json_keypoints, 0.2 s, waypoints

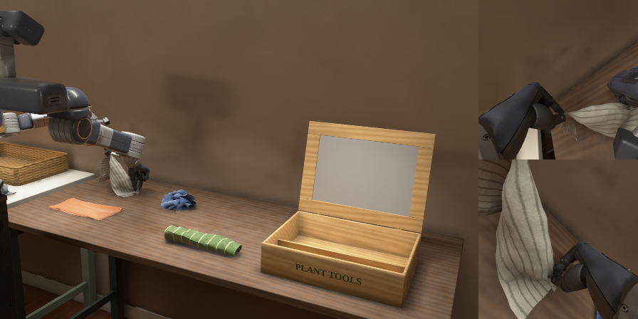R 674 31 846, -3 -1 -100, 99 14 -3, 0, tips 13 35 125, 23 47 125, 7 51 126, -9 40 58, -21 40 52. L 670 182 995, 9 0 -100, -100 -1 -9, 0, tips 15 -38 125, 17 -51 126, 7 -45 62, -10 -43 56, -22 -42 51. Base. Camera -999 -1355 1538, 86 45 -25, 47 -88 2
{"right": {"points": [677.5, 31.8, 965.9, 664.5, 29.8, 846.2, 684.3, 32.6, 845.7], "thumb": [13.3, 35.3, 125.0], "index": [22.7, 47.1, 124.5], "middle": [6.8, 50.9, 126.0], "ring": [-9.4, 40.3, 57.6], "little": [-21.0, 40.1, 52.1]}, "left": {"points": [659.1, 182.2, 1114.8, 659.8, 182.2, 994.4, 679.7, 182.4, 996.2], "thumb": [15.0, -38.3, 125.5], "index": [16.6, -51.0, 125.5], "middle": [6.6, -45.1, 62.4], "ring": [-10.1, -43.4, 55.6], "little": [-21.9, -41.8, 50.8]}, "base": [0.0, 0.0, 0.000]}

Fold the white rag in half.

{"right": {"points": [674.8, 18.3, 990.6, 663.8, 16.5, 870.7, 683.6, 19.0, 870.5], "thumb": [16.3, 54.3, 119.0], "index": [22.2, 43.1, 122.7], "middle": [5.6, 42.4, 121.5], "ring": [-10.0, 42.8, 56.0], "little": [-21.2, 41.5, 50.8]}, "left": {"points": [659.6, 182.5, 1115.1, 659.7, 181.9, 994.7, 679.6, 182.0, 996.4], "thumb": [18.8, -72.9, 108.6], "index": [23.2, -19.3, 108.1], "middle": [6.6, -45.1, 62.3], "ring": [-10.3, -43.7, 55.4], "little": [-21.2, -40.8, 51.5]}, "base": [0.4, -0.3, 0.000]}
